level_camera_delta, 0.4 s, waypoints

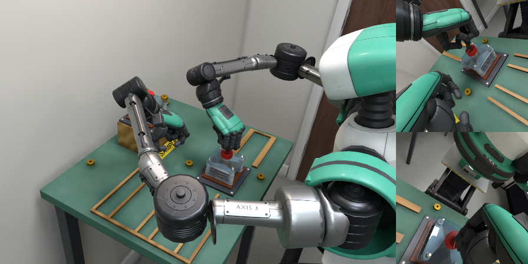R 130 604 800, -1 100 -1, 80 0 -60, 0, tips 21 44 80, 17 47 124, 6 44 74, -10 40 66, -23 39 60. L -30 607 781, 1 100 -1, -83 0 -56, 13, tips 17 -27 107, 17 -67 108, 6 -44 74, -10 -40 66, -21 -39 59. Base. Camera 709, 5 57 82, 100 -8 0

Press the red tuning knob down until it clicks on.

R499487502t500500499i499503501m500500500r500500500l500500501 L499501500500500500501t500501500i500501500m500500500r500500499l501500499 B500500500
